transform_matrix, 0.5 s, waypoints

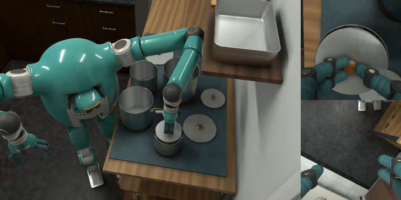R 353 -258 1113, 0 0 -100, 0 100 0, 82, tips 0 -50 146, 12 49 147, -12 49 147. L 394 294 1015, 3 -3 -100, -87 49 -4, 9, tips 0 15 144, 12 -10 146, -12 -12 146. Base. Camera 945 -44 2051, -56 25 -79, 41 91 0
right matrix: -1.000 0.001 0.003 0.353 0.001 1.000 -0.004 -0.258 -0.003 -0.004 -1.000 1.113; gripper: 0.082; thumb: 0.000 -0.050 0.146; index: 0.012 0.049 0.147; middle: -0.012 0.049 0.147
left matrix: -0.488 -0.872 0.035 0.394 -0.873 0.487 -0.030 0.294 0.009 -0.045 -0.999 1.015; gripper: 0.009; thumb: 0.000 0.015 0.144; index: 0.012 -0.010 0.146; middle: -0.012 -0.012 0.146
base: 0.000 0.000 0.000

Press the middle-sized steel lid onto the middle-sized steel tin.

right matrix: -1.000 0.001 0.003 0.353 0.001 1.000 -0.004 -0.258 -0.003 -0.004 -1.000 1.112; gripper: 0.083; thumb: 0.000 -0.051 0.146
left matrix: -0.488 -0.872 0.044 0.393 -0.873 0.487 -0.028 0.295 0.003 -0.052 -0.999 1.003; gripper: 0.000; thumb: 0.000 -0.011 0.130; index: 0.012 0.011 0.136; middle: -0.012 0.010 0.136
